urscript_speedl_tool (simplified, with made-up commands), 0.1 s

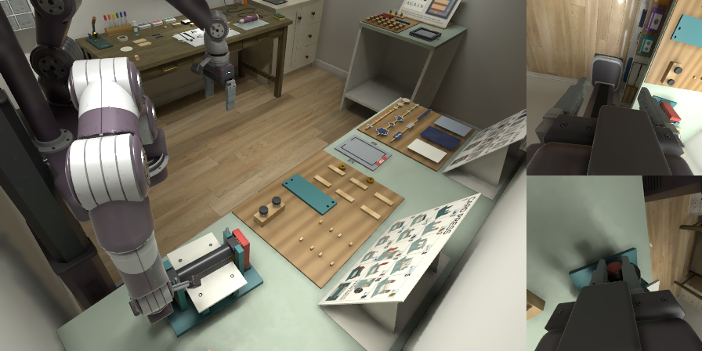R -229 767 350, -23 91 34, -53 -41 74, 29. L -114 532 907, 0 100 0, 70 0 -71, 94. Base. Camera 1679, 3 69 72, 100 -5 0

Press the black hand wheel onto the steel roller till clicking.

right: speedl(in_tool([-0.026, 0.000, 0.000, 0.00, 0.00, 0.00]), a=5)
right: rq_move(203)
left: speedl(in_tool([0.000, 0.000, 0.000, 0.00, 0.00, 0.00]), a=5)
left: rq_move(0)
set_base([0.000, 0.000, 0.00])
